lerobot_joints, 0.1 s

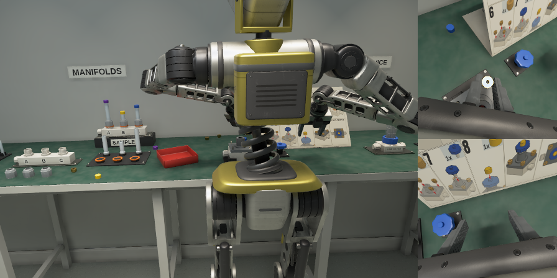R joints 0 56 -18 132 -150 79 46, 392 -280 105, 52 -1 -85, -2 -100 0, 76. L joints 77 31 -103 117 -141 54 58, 415 -12 117, 42 -43 -80, -71 -70 0, 21. Torso joints 481. Base. Camera -751 155 451, 95 0 -30, -1 -100 -3
{"right_j1.pos": -0.4, "right_j2.pos": 55.6, "right_j3.pos": -18.0, "right_j4.pos": 132.4, "right_j5.pos": -149.6, "right_j6.pos": 78.6, "right_j7.pos": 45.6, "right_grip.pos": 70, "left_j1.pos": 76.9, "left_j2.pos": 30.7, "left_j3.pos": -103.1, "left_j4.pos": 117.3, "left_j5.pos": -140.7, "left_j6.pos": 54.3, "left_j7.pos": 57.9, "left_grip.pos": 19, "t1.pos": 480.5, "forward.pos": 0.0, "left.pos": 0.0, "turn_left.pos": 0.0}

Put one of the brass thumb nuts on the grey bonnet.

{"right_j1.pos": -0.4, "right_j2.pos": 55.6, "right_j3.pos": -18.0, "right_j4.pos": 132.4, "right_j5.pos": -149.6, "right_j6.pos": 78.6, "right_j7.pos": 45.6, "right_grip.pos": 70, "left_j1.pos": 76.4, "left_j2.pos": 30.6, "left_j3.pos": -103.2, "left_j4.pos": 116.9, "left_j5.pos": -141.2, "left_j6.pos": 54.0, "left_j7.pos": 57.9, "left_grip.pos": 13, "t1.pos": 480.5, "forward.pos": -0.2, "left.pos": 0.0, "turn_left.pos": 0.0}
